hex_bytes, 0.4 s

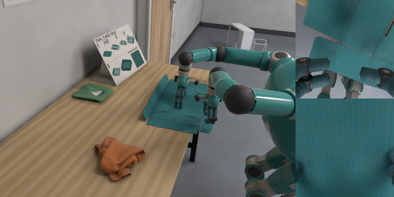R 207 730 1318, 0 100 0, -32 0 -95, 126, tips 0 -74 145, 12 71 147, -12 72 148. L 302 704 1092, -5 99 9, -5 -10 99, 37, tips 0 28 130, 12 -26 130, -12 -26 130. Base. Camera 1548, 2 48 87, 100 -3 0

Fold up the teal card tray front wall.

80B80881C7F57F281F00080080181180081C7F280080080079287C7FD7F0879518B3C800800800800800800800800800800800800
